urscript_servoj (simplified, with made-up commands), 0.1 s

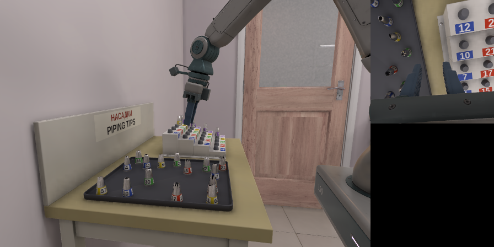R joints 27 19 8 111 4 39 -26, 535 -151 137, 23 2 -97, 6 -100 0, 33. Torso joints 527. Camera 336 484 233, 31 -94 -16, -95 -31 -1
servoj([0.4631, 0.3235, 0.1345, 1.9318, 0.0773, 0.6803, -0.4531])
rq_move(180)
set_torso([0.527])

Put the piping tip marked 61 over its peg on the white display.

servoj([0.3887, 0.2579, 0.1482, 2.0536, 0.0608, 0.6365, -0.3698])
